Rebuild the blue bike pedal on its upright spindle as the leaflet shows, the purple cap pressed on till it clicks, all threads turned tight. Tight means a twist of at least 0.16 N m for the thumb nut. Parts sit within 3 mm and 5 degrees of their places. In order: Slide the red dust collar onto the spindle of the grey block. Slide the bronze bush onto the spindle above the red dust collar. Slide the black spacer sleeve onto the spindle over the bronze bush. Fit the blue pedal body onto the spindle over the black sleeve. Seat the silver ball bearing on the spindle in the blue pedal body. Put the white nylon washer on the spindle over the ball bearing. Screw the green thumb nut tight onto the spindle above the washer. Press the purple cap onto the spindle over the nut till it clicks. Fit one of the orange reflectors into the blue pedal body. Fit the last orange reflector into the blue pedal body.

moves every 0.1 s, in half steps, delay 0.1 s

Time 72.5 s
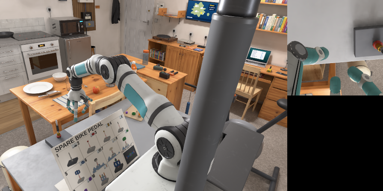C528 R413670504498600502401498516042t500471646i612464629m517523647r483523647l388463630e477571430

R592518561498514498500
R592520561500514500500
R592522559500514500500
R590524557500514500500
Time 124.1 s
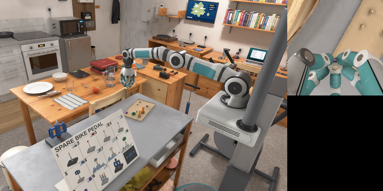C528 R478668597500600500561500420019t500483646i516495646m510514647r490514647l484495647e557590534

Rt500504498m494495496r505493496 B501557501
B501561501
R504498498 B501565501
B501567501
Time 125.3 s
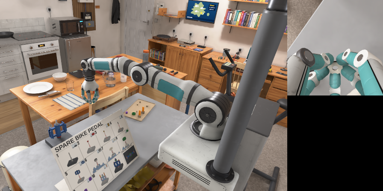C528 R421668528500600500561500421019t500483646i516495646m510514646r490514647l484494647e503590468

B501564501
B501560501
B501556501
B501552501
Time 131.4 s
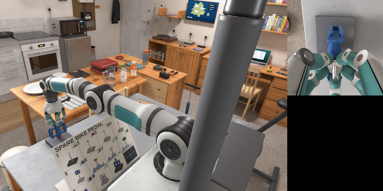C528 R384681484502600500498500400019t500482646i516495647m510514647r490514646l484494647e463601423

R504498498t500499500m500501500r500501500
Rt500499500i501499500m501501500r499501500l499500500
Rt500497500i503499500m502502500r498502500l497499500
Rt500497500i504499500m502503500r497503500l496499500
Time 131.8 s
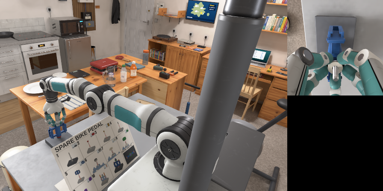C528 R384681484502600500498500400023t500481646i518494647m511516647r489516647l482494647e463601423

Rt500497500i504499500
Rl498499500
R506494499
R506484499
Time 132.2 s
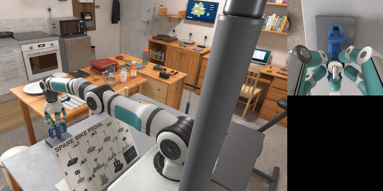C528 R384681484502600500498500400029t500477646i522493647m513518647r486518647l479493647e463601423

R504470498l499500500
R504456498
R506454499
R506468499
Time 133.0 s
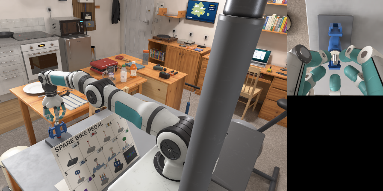C528 R384672484501600500498501400030t500477646i522493647m513518647r486519647l478493647e464594422

Rt500490504i513496504m506508503r494508503l487495504
Rt500470507i543486505m518525506r482525506l456485506
Rt500452504i564479497m531542503r471539503l436479498
Rt500447497i573476480m532544497r470541498l427476480
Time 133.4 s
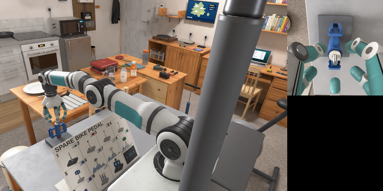C528 R384672484502600500498500400068t500457652i548485653m524534652r476534652l452484654e464594422

Rt500464494m523532493r477532494
Rt500479494
Rt500492497i512496490l490497492
Rl495499496
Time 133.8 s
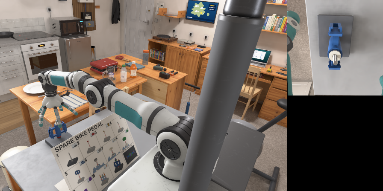C528 R384672484502600500498500400158t500412648i607465634m551570647r449570648l392465634e464594422

Rt500500499i503499497l497499497
Rt500506500m499498500r501499500
R504496498t500509500m496495500r503496500
Rt500511500m495493500r505493500l499500499
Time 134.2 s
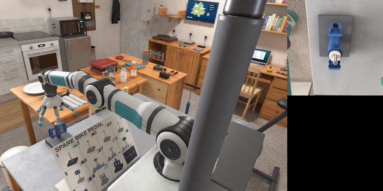C528 R384672484502600500498500400158t500411646i612464629m552572646r448572647l388463630e464594422

Rt500510500m494492500r506492500
Rt500508500m494492500r506492500
Rt500506500m494491500r506492500
Rt500505500m494491500r506491500
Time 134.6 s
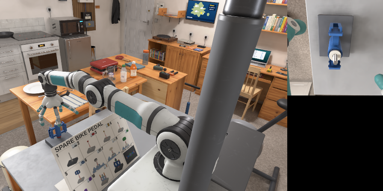C528 R384672484502600500498500400135t500426647i612464629m544561647r456561647l387463629e464594422

Rt500505500m493491500r506491500
Rt500506500m493491500r506491500
Rt500507500m493491500r507491500
Rt500508500m493491500r507491500
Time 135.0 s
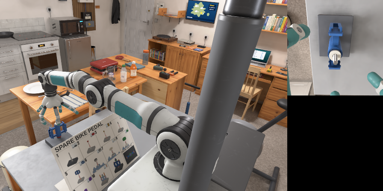C528 R384672484502600500498500400112t500433647i612464629m536550647r463551647l387463629e464594422

Rt500508500m493491500r507491500
Rt500508500m493490500r507491500
Rt500508500m493490500r507491500
Rt500508500m493490500r507490500
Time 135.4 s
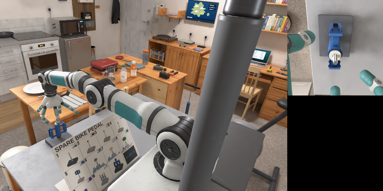C528 R384672484502600500498500400087t500443647i612464629m528539647r471540647l387463629e464594422

Rt500509500m493490500r507490500
Rt500510500m493491500r507490500
Rt500511500m493491500r507490500
Rt500511500m497496500r504495500
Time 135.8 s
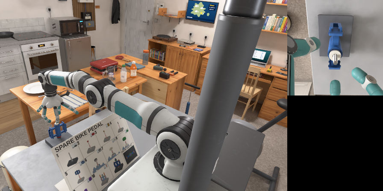C528 R384672484502600500498500400061t500454647i612464629m520528647r480528647l387463629e464594422

Rt500511500m497495500r504495500
Rt500511500
Rt500503500m499498500r501498499
Rt500507497i498501502m495493497r505493497l502501502
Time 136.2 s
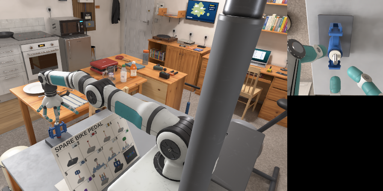C528 R384672484502600500498500400043t500468647i612464629m516523647r484523647l387463629e464594422

Rt500502500i501500500m500499500r500499500l499500500
Rt500504500m500501500
Rt500500501m501502501r498502501
R506496499500502500500t500505498i497501503m497496498r503496498l502500502
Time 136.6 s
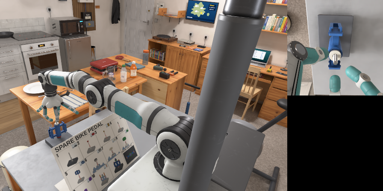C528 R384672484502600500498500400037t500472646i613463629m515521646r485521647l387464629e464594422

R517484506500508500500t500501500i499500500m501501500r500501500l500500499
R530474516500514502500
R555476532500524502500r498503501
R575486545500532500500t500500501i502499499
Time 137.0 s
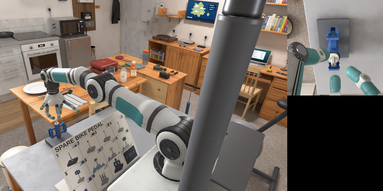C528 R387669486501600500491500400037t500473646i611464630m515521646r485521646l388464630e465588423

R583498550500538500500i501500500l500500501
R581504547500538500500
R577510545500538500500l500500501
R575512545500538500500
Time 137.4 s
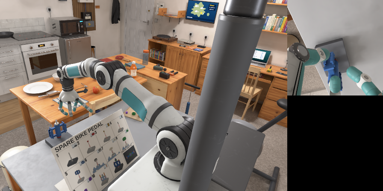C528 R404669497501600500464500407038t500473647i613463629m516522646r484522647l387463629e473576428

R571514544500540500500
R570514542502538500500
R568514542502538500500
R570514540500538500500l498499498
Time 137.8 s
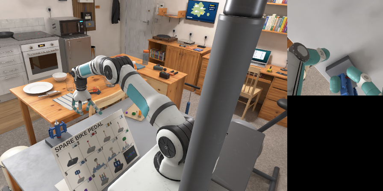C528 R419672506501600500439501421038t500473647i613464629m516522646r484522647l389464631e480573433

R570518540500538500500
R568518540500538500500
R568520540500538500500
R568520542500538500500
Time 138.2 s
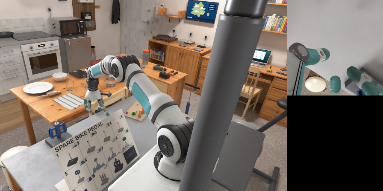C528 R434677515500600500418500442038t500473647i613464629m516522646r484522647l387463629e486573438

R570520542502540500500
R570522542502540500500
R572524542500538500500l501500500
R573526545500538500500
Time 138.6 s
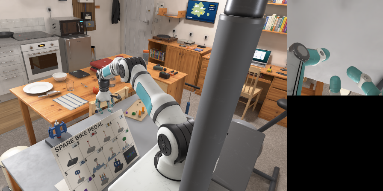C528 R448682525500600500405500468038t500473647i613464629m516522646r484522647l387463629e492576443

R577528547500536500500
R575530545500534500500
R559526533502526500500l499500500
R536520520502518500500l500500501
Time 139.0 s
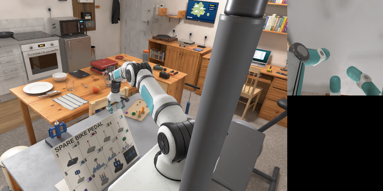C528 R464688535500600499400500494038t500473647i613464629m516522646r484522647l388463629e500583449

R515508508l500500501
R506502501
hold
R500496496500500500500l499500499
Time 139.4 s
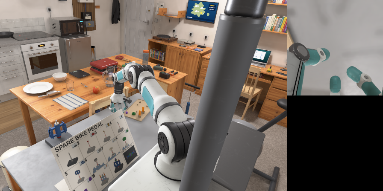C528 R467691537500600500400500500038t500473647i613464629m516522646r484522647l388463630e502586450

R500496496 B500499500
B500492500
B499480500
B497466500
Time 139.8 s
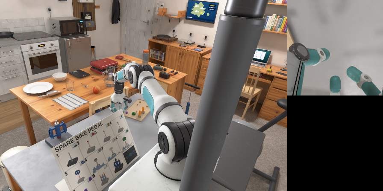C528 R468690538500600500400500500038t500473647i613464629m516522646r484522647l389464631e503586451

B496455500
B496447499
B496445499
B496448500
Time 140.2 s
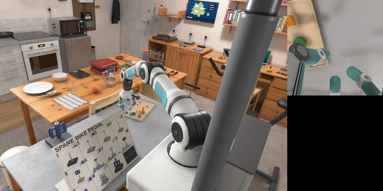C528 R483690553500600500400500500038t500473647i613464629m516522646r484522647l389464631e515586464

B497456500
B498466499
B499479499
hold
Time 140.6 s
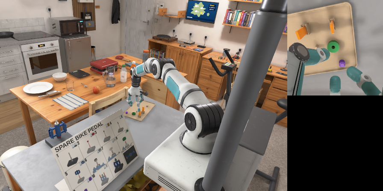C528 R494691566500600500400500500038t500473647i613464629m516522646r484522647l389464631e528586479

hold
hold
hold
hold
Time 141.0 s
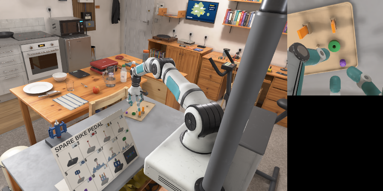C528 R494690567500600500400500500038t500473647i613464629m516522646r484522647l389464631e529586480

hold
hold
hold
R498520498
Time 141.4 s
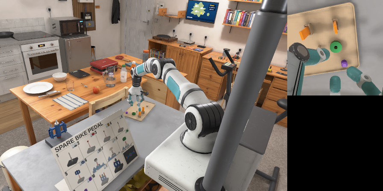C528 R495690567500600500400500500038t500473647i613464629m516522646r484522647l389464631e529586481

R498542500
R496558500
R494558501
R496560498
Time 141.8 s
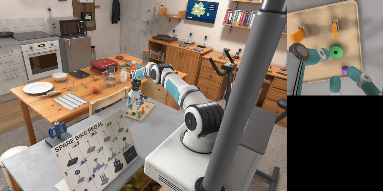C528 R494700568500600499400500500038t500473647i613464629m516522646r484522647l389464631e529593481

R500556498
R502544498
R502528498
R500512496
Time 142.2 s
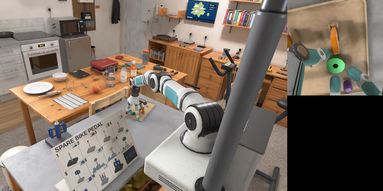C528 R494711568500600499400500500038t500473647i613464629m516522646r484522647l389464631e529605482

hold
hold
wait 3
R500496498
R498496498
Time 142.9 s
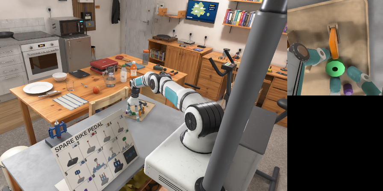C528 R494712568500600500400500500038t500473647i613464629m516522646r484522647l389464631e528607482

hold
R500498496
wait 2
Rt500504500m499498501r502497500
Rt500505500m498497501r503496500
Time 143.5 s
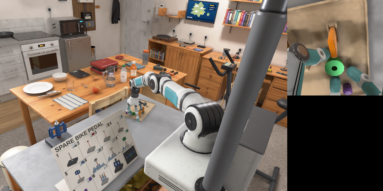C528 R493712568500600500400500500038t500473647i613464629m516522646r484522647l389464631e528607482

Rt500505500m497496500r503496500
Rt500505500m496495500r503496500
Rt500505500m496495500r503496500
Rt500501500m496495500r500499500
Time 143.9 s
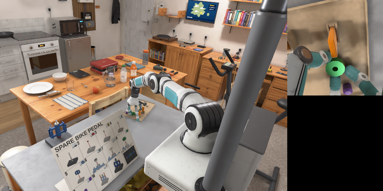C528 R493712568500600500400500500028t500479647i613464629m513518647r487518647l389464631e528607482

Rt500504498m498497498r502497498l499500499
Rt500507496i498501502m497496496r504495496l501500501
Rt500509495i494502505m496495496r505494496l504501504
Rt500507496i493502506m497496497r504496497l506502505
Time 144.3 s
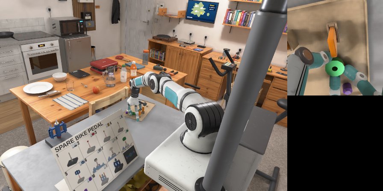C528 R493712568500600500400500500026t500480647i612464630m512517647r487517647l390464632e528607482

R500492496i494502505r503495498l507502505
R500486496i494502505m497495497l506502505
R493470493500498500500i494502505l506502504
R478452483500490500500i494502504m496495497r504494497l506502504
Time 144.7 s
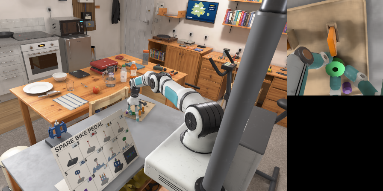C528 R493711568500600500400500500026t500480646i605466636m513517647r488517647l397466637e528605482

R457438469500480500500i497501502l504501503
R437434455500474500500t500507497i498500501l504502503
R423436447500470500500i496501502l503501502
R418442444500468500500l499500499
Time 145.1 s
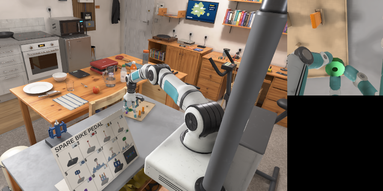C528 R485700562500600500401500488026t500480646i599468640m512517646r488517647l402468641e524592479

R416448444500466500500i496501502l499500499
R416450444500466500500t500508496i496501502l500500499
R416450444500464500500i496501502m496494497r504494496l503501501
R414454442500464500500i496501502r504493496l504501502
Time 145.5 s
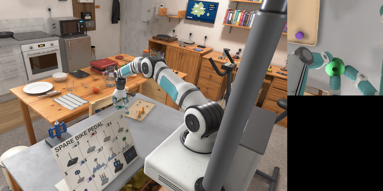C528 R469690552500600500406500466026t500480647i595469642m512517646r488517647l403469642e516581472

R414456442498464500500l506502503
R414456442498464500500i497501501
R414458442500464500500t500509496l504501502
R414458442500464502500
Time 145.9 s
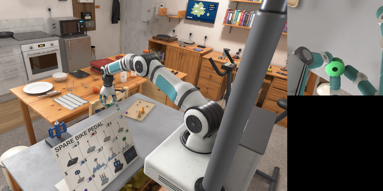C528 R447679538500600500420500440025t500480646i590470645m513517646r488517646l409471644e507577465

R414458442500464502500
R414460442500466500500
R414462444500470500500
R416464444500472500500
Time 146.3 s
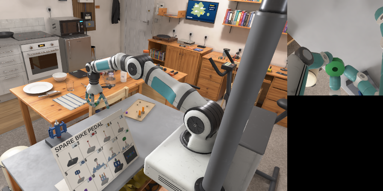C528 R428671526500600500439501421025t500480647i589471645m513517646r488517646l411471645e499578458

R431470452500476500500
R451478466500484502500
R476486481498492502500
hold
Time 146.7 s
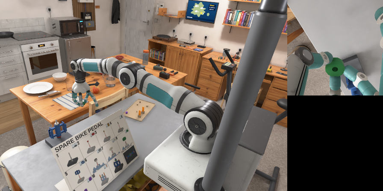C528 R412665516500600501454501411025t500480647i589471645m513517646r488517646l411471645e492588453

R504498498
hold
hold
hold
hold
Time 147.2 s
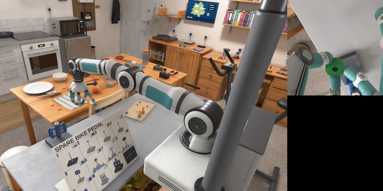C528 R411664515500600500455500411025t500480647i589471645m513517646r488517646l411471645e492590453

R508498501
hold
R506498501
hold
hold
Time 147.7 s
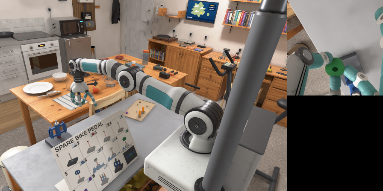C528 R411664515500600500455500411025t500480647i589471645m513517646r488517646l411471645e492590453

hold
B501507500
B502521500
B503536500
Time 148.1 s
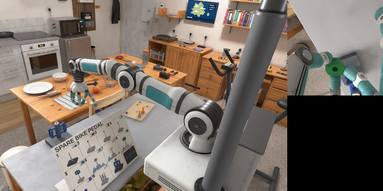C528 R411664515500600500455500411025t500480647i589471645m513517646r488517646l411471645e491590453

B504548500
B505556500
B506558500
B505555500
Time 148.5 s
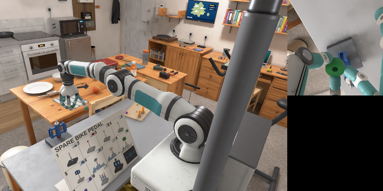C528 R398664501500600500455500411025t500480647i589471645m513517646r488517646l411471645e478591439

B504546501
B503534501
B502519500
R510498503
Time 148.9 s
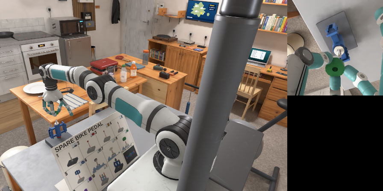C528 R384664486500600500455500411025t500480647i589471645m513517646r488517646l411471645e464590424

hold
hold
hold
hold
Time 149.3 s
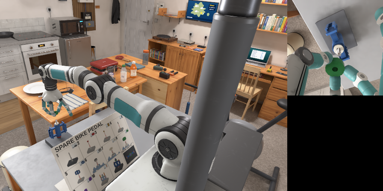C528 R383664486500600499455500411025t500480647i589471645m513517646r488517646l411471645e463590423

hold
hold
hold
R509510495
